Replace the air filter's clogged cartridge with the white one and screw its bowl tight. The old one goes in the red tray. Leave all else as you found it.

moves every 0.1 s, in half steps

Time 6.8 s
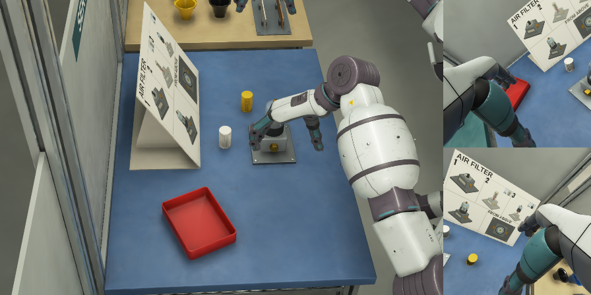C545 R534739626500600500401500511119t521486652i530630654m506630655e615731714 L543758516499600500599501489119t522514652i530370654m506370654e602751411

hold
R500504492500506500500t500503501i500497501m500496500 L506500492500506500500t500497501i500503501m500504500
R501508480500516500500t500507501i500493501m500493500 L513500477500514500500t500493501i500507501m500507500
R504514464500526500500t500510501i500490501m500490500 L524500461500522500500t500490501i500510501m500510500
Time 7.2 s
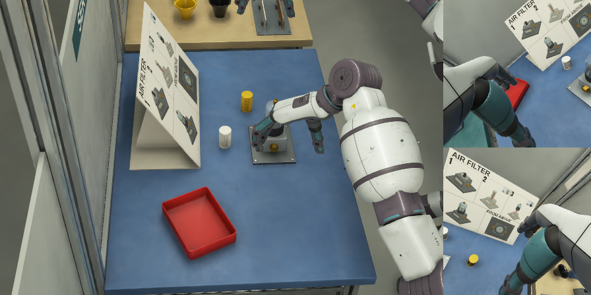C545 R534740624500600499402500518113t521491653i530624655m506625654e614730713 L544758513499600500598501482113t522509653i530376655m506375654e605752410

R505518450500534500500t500511500i500490500m500489500 L531500446500530500500t500489500i500510500m500511500
R505522444502538500500t500510500i500490500m500489500 L535500440500534498500t500490500i500510500m500511500
R503522444502540500500t500501500i500500499m500499500 L535500440502534498500t499490500i500510500m500511500
R503524446502540500500t500512501i500493501m500496500e457454444 L530500450502530498500t500489500i500511500m500511500
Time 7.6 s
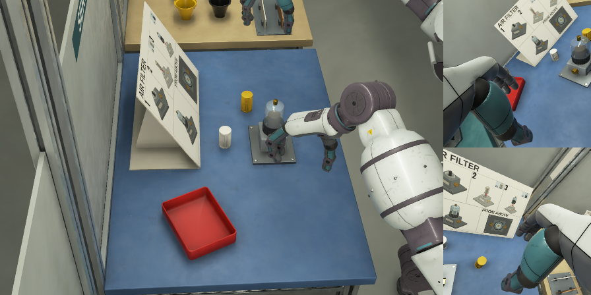C545 R535745613500600499410500543095t521500653i530616655m506616655e605726704 L551758502500600500592500461086t521496653i530389655m506389654e622754401

R503524446500540500500t500503500i500499500m500498500e467440442 L522500463502522500500t500488500i500511500m500511500
R505522446502540500500t500504500i500495500m500495500e463444436 L513498479500514500500t500488500i500511500m500511500
R505522446500540500500t500505500i500496500e464444430 L505500490t500496500i500502500m500501500
R503524446500540500500t501518500i500488500m500493500e466446428 Lt501484499i500509499m500505499
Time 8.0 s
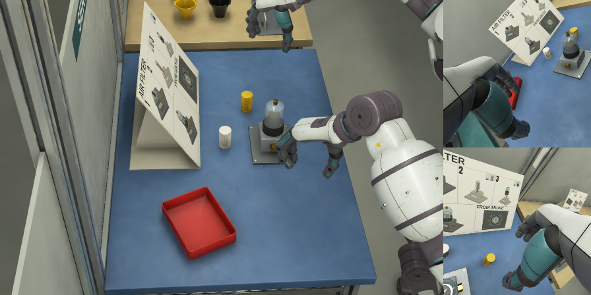C545 R536750602499600499425500567082t521508654i530609655m506612655e597715692 L554758498499600500588500453066t521484653i530399655m506398654e630755398

R501524448500542500500t500499500i500501500m500499500e464456426 Lt500501500i500502500m500502500
R503522446502540498500i500503500e464458422 Lt499500500m500501500
R503522446502540498500e472450419 Lt499505500m500501500
R505520444500540500500e480444417 Lt500501500m500501500
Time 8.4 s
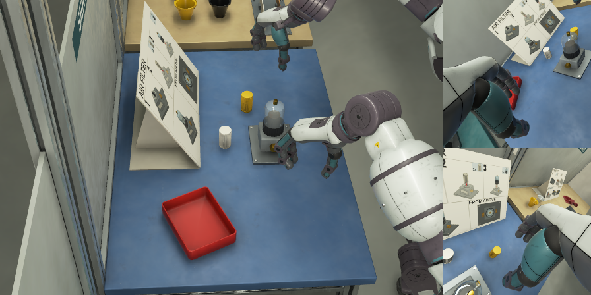C545 R537754591500600500447500585084t521506654i530610655m506611655e591705677 L553758498500600500588500453061t521483653i530402655m506400654e630755398

R505522444500540500500e482450417 L502500500
R503522446500540500500e482458417
R503522446500540500500e482466417
R503522448500540500500e482474421
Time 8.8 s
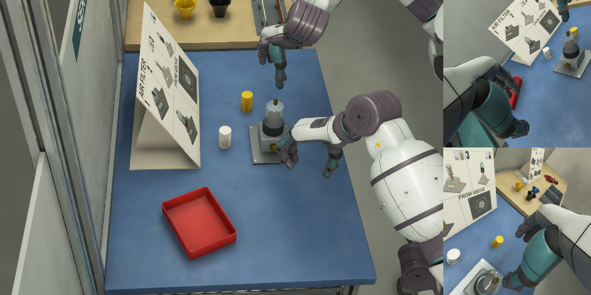C545 R538759580500600500474500596084t521506654i530610655m506611654e587697660 L554758498500600500588500453060t521483653i530402655m506402654e630755398

R503522448500538500500e482480423
R504518456500532500500e485486435
R504514466500524500500e488494453
R501508482500514500500e493498472
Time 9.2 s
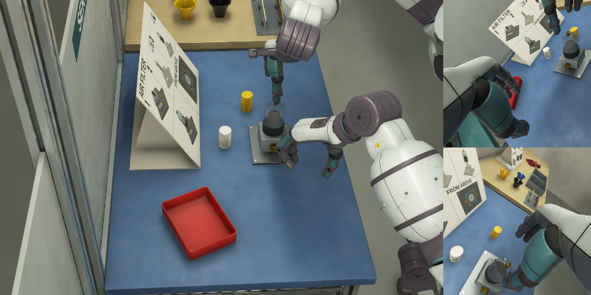C545 R539762572500600500494500600084t521506654i530610655m506611654e584693647 L554758498500600500588500453060t521483653i530402655m506402654e630755398

R500504494500506498500
R500500500
hold
hold
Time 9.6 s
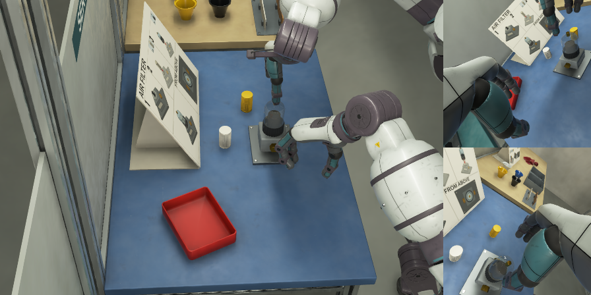C545 R539763572500600500496500600084t521506654i530610655m506611654e584694646 L554758498500600500588500453060t521483653i530402655m506402654e630755398

R502522498500506500500t500501500m500498500
R502546496500514500500t500504500i500497500m500495500
R502568496500520500500t500508500i500493500
R502574496500524500500t500503500i500492500m500495500e477528485
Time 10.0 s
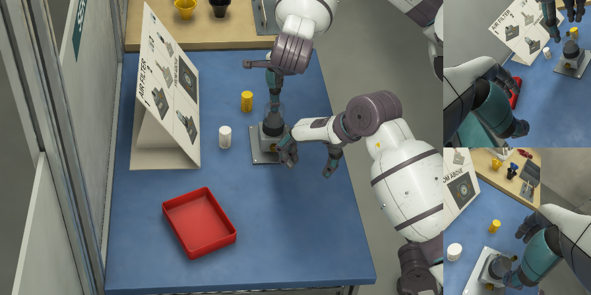C545 R539772571500600500506500600075t521511654i530605655m506606655e581697644 L554758498500600500588500453060t521483653i530402655m506402654e630755398

R506578496500526500500t500503500i500497500m500495500e477530485
R506574496500524500500t500504500i500497500m500494500e479528485
R504562496500520500500t500508500i500495500m500492500e479530489
R502546496500514500500t500510500i500491500m500490500e486522493
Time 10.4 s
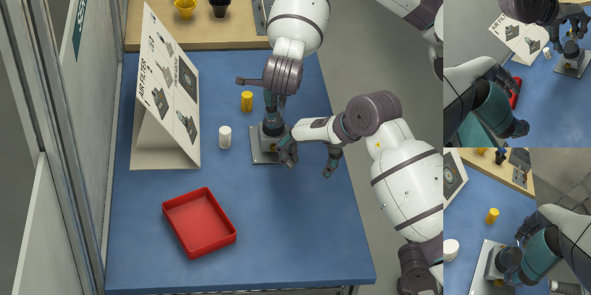C545 R540786570500600500522500598063t522516654i530600655m506598655e577703641 L554758498500600500588500453060t521483653i530402655m506402654e630755398

R502524498t500510500i500489500m500489500
Rt500510500i500489500m500489500
Rt500510500i500500499m500501500
Rt500504499i500494499m500498499
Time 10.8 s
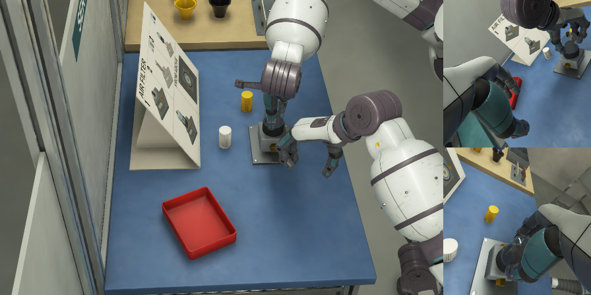C545 R540788570500600500523500597050t522524654i530595655m506593655e576704641 L554758498500600500588500453060t521483653i530402655m506402654e630755398

Rt501517496i500486497m500494498
Rt502529492i499476495m500487496
Rt503532491i499474494m500486496
Rt503534490i499472493m501485496
hold
R500500498500478500500
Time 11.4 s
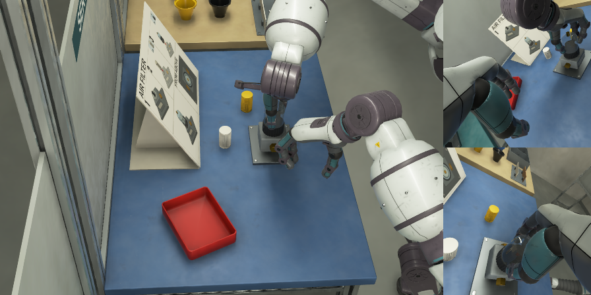C545 R540788570500600500523500597046t522525653i530593655m506591654e576705641 L554758498500600500588500453060t521483653i530402655m506402654e630755398

R500500496498438500500
R500498496498404500500e516490541
R498498496500390500500
R498500494500386502500t498534490e528492571
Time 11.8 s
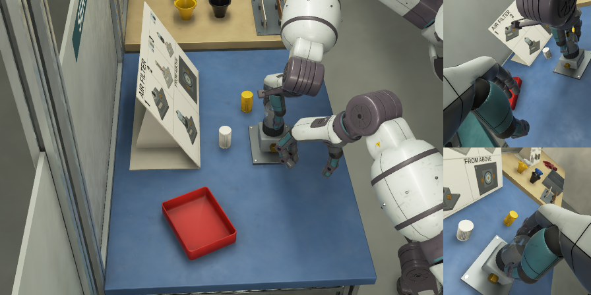C545 R541788570501600501469500595046t524526653i529593655m505590654e578703648 L554758498499600500588500453060t521483653i530402655m506402654e630755398

R500500494498386500500
R502500494498386500500e537510602
R502500496498388500500
R504500496496388500500e546536622
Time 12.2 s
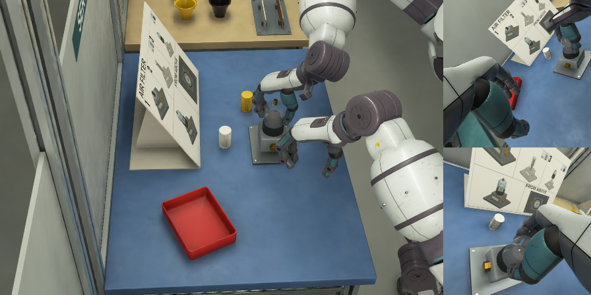C545 R541788570501600502411500546046t519525653i529593655m505592655e585705666 L554758498500600500588500453060t521483653i530402655m506402654e630755398

R504500496496388500500t506534490
R504500498496392500500
R506500498496398498500e543562598
R506500498496406498500
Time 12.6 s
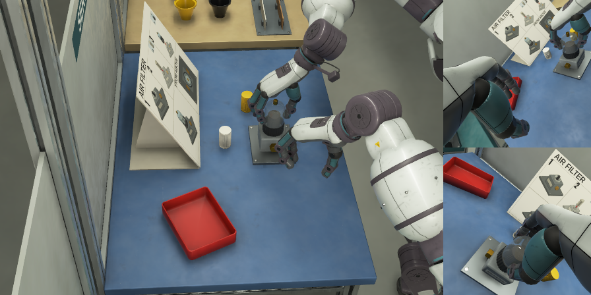C545 R541788570500600501403500474046t519525653i529592655m505591655e593715688 L553758498500600500588500453060t521483653i530402655m506402654e630755398

R506500498498414498500
R506500498498420498500e518548545
R506500498498428498500t504523495i500483496m501490497
R506500498498444498500t501506499i500496499m500498499
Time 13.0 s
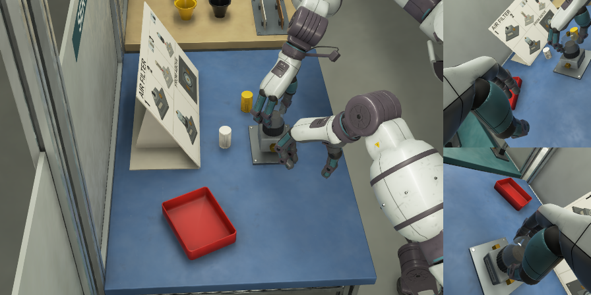C545 R541788570499600501432500427047t519525653i529592655m505591655e598725697 L553758498500600500588500453060t521483653i530402655m506402654e631755398

R506500498498464496500t500499500i500501500m500501500
R506500498498482496500
Rt501500500i500501500m500501500
Rt501500500i500501500m500501500
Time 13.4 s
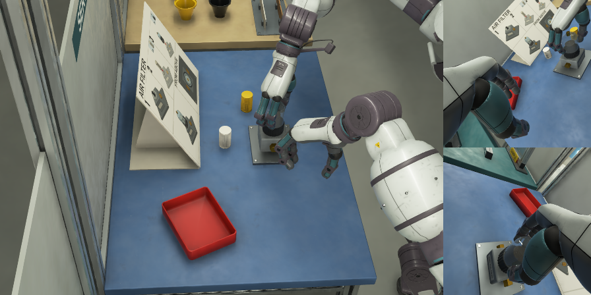C545 R542788570500600500446499416051t518522653i529594655m505594655e597729699 L554758498500600500588500453060t521483653i530402655m506402654e631755398

Rt501497500i500504500m500503500
Rt502493500i500506500m501507500
Rt503494500i500505500
Rt502497500i500501500m501503499
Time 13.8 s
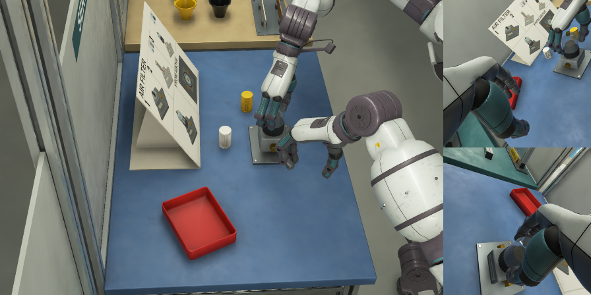C545 R542788570500600499445500416062t520517653i529599655m506600655e597729699 L554758498500600500588500453060t521483653i530402655m506402654e630755398

R500500500502512500500t501500500m500499499e502484496
R498500498502538500500t501501500m500498500
R500500496500562500500e489496487
R500500496500574500500e471530481
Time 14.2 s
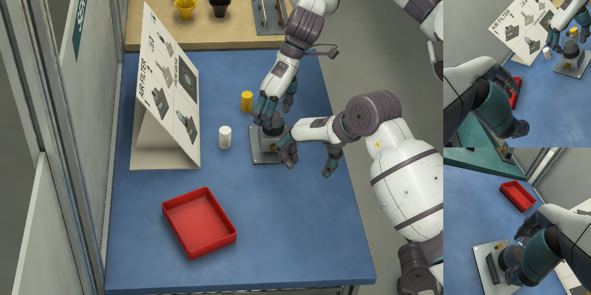C545 R542788569501600500428500430061t521517653i529598655m506599655e597726697 L554758498500600500588500453060t521483653i530402655m506402654e630755398

R498502500500586502500e452554470
R494500500502594502500
R496502498502602502500
R496498496502610502500
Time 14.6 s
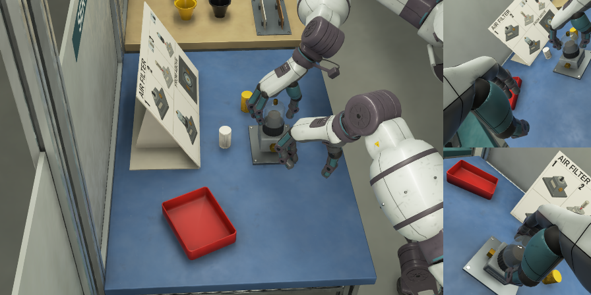C545 R541788570501600499401501486061t521517653i529598655m506599655e588730688 L553758498500600500588500453060t521483653i530402655m506402654e630755398

R498500496502616500500
R496500498504618500500e442454377
R496500500506618500500e463414368
R496500502506620500500e483392367
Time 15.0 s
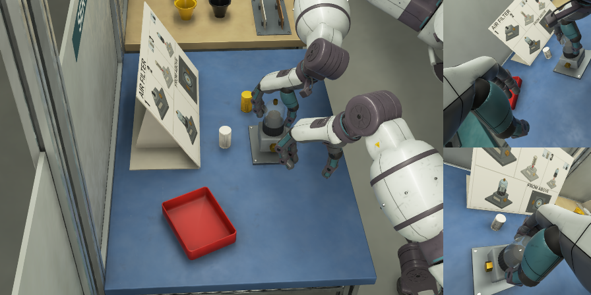C545 R540789569501600498422502562061t521517653i529598655m506598655e577720666 L553758498500600500588500453060t521483653i530402655m506402654e630755398

R498496502506620500500e496398376
R498496504504620500500e489448398
R498498504504620500500e482488425
R496500506502620498500
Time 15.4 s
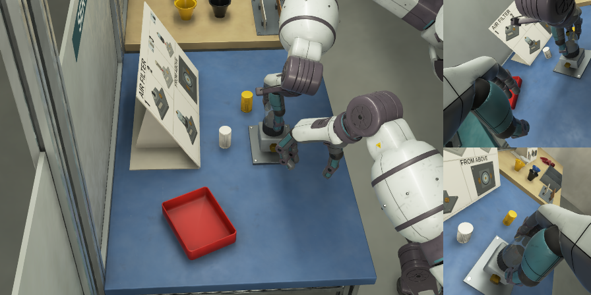C545 R540788570499600499493501600061t521517653i529598655m506598655e576708647 L554758498500600500588500453060t521483653i530402655m506402654e630755398

R498502506502620496500e484514467
R500500506500620496500m500499500
R502500504502598498500t500504500i500496500m500496500
R502500502500564498500t500507500i500493500m500493500e498506504
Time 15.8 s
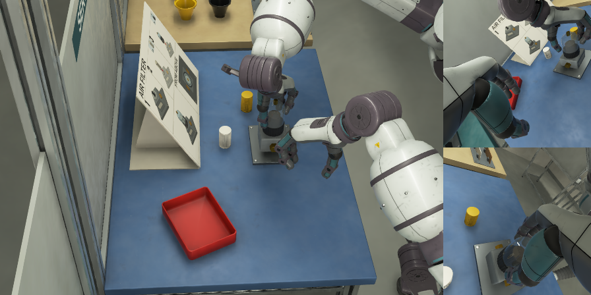C545 R540788571499600500566501575059t521518653i529598655m506597655e573711643 L554758498500600500588500453060t521483653i530402655m506402654e630755398

R502500500500532498500t500510500i500490500m500490500
Rt500510500i500495500m500495500
R500500500t500499500i500499500m500500499
Rt501513498i500491498m500496498
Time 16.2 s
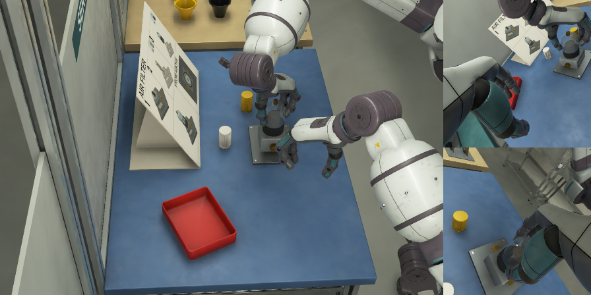C545 R540788571500600500576500565050t521522653i529592655m506592655e573710643 L554758498500600500588500453060t521483653i530402655m506402654e630755398

R500502500500472500500t502527494i500482496m500491497
R498500498500428500500t503536491i500477494m500487497e500496492
R498500496500394500500
R500500496500382500500t503536490i500476494m501486497e508486510
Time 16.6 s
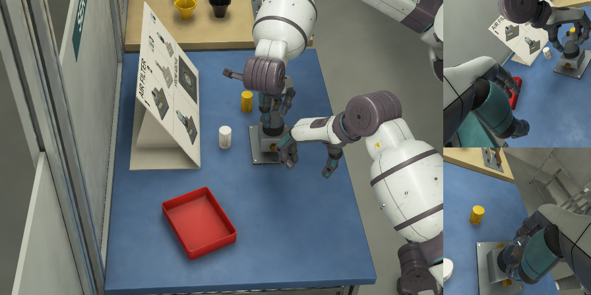C545 R540788571500600500543500590046t521525653i530591654m505591654e573710643 L554758498500600500588500453060t521483653i530402655m506402654e630755398

R500500496502380500500m501486496
R500500496502380502500e520484543
R502500496500380502500
R502500498498380502500e534492582
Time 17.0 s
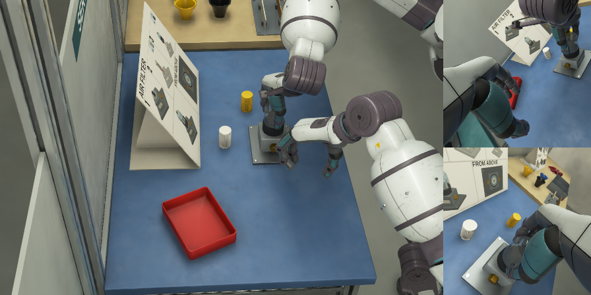C545 R540788570501600500462500593046t521525653i531590655m506591655e577708651 L554758498500600500588500453060t521483653i530402655m506402654e630755398

R502500498498382500500
R502500498498382500500
R504500498498382500500e546534620
R504500498498384500500
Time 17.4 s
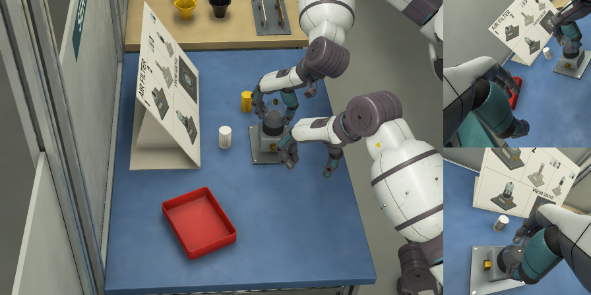C545 R540788569501600501406501535046t521524653i531590655m506591655e584711671 L554758498500600500588500453060t521483653i530402655m506402654e630755398

R504500500496390500500e552554617
R504500500496396500500t504534490
R504500502496402500500e545558590
R502502502496412498500
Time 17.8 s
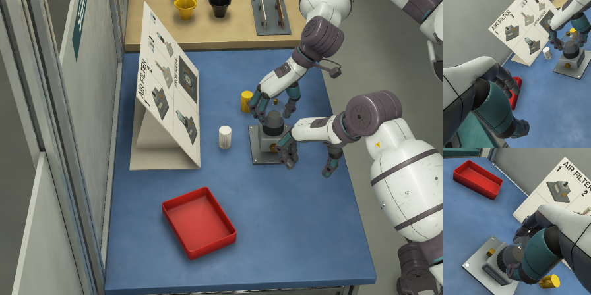C545 R541788570500600502407500463046t521525653i531590655m506591655e593721691 L554758498500600500588500453060t521483653i530402655m506402654e630755398

R502502500496420498500
R502502500496424498500t503528494i499481496m501489497e516546537
R502500500496440498500t501511498i499493499m500496499
R502502500498458498500t500501500i500501500m500501500
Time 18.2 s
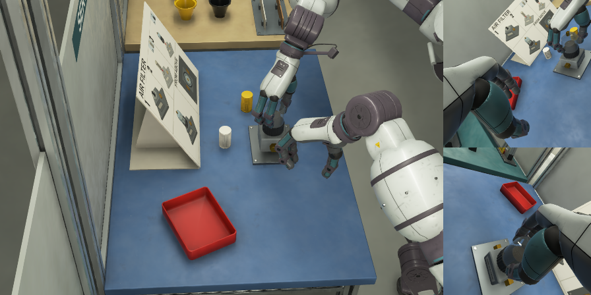C545 R541787570499600501437500422046t522524653i531591655m506591655e597729698 L554758498500600500588500453060t521483653i530402655m506402654e630755398

R502502500498478498500t500499500
Ri501501500m500501500
Rm500501500
Rt500498500i500502500m500503500
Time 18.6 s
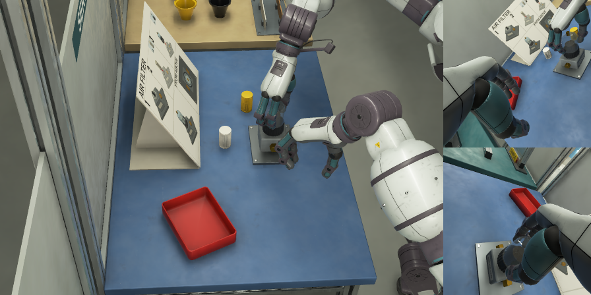C545 R542788570499600500445499416051t521522653i531593655m505593655e597732699 L554758498500600500588500453060t521483653i530402655m506402654e630755398

Rt500494500i500506500m500506500
Rt500493500i499507500m500507500
R498500500500506498500t500496500i499504500m500503500
R498500498500532498500t501500500
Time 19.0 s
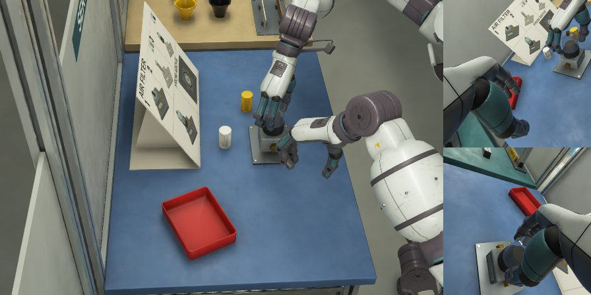C545 R541788570500600500443500418063t521516653i530599655m505599655e596732699 L554758498500600500588500453060t521483653i530402655m506402654e630755398

R498500498502560500500t500501500e489492487
R500498496502576502500t500501500e473520479
R500500498500584502500t500501500e462526468
R496500498500592502500
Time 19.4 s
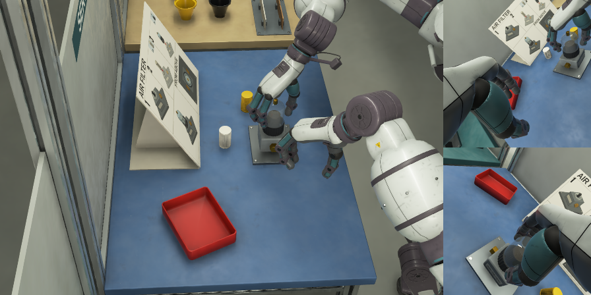C545 R541788570501600499409500458061t521517653i530599655m505599655e592734695 L554758498500600500588500453060t521483653i530402655m506402654e630755398

R496500498502600502500
R496496496502606502500
R498498496502612502500e442446389
R498498498504618500500
